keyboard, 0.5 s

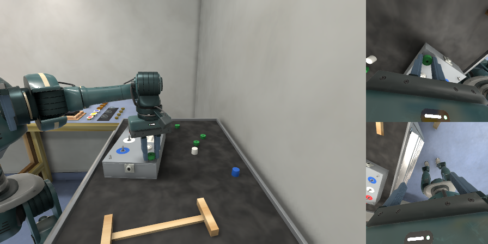R -386 156 313, 0 100 0, -71 0 -70, 110. L -85 299 486, 0 100 0, -92 0 -38, 23. Base. Camera 1457, 1 37 93, 100 -3 0

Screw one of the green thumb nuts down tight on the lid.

L> k1 q47 z15
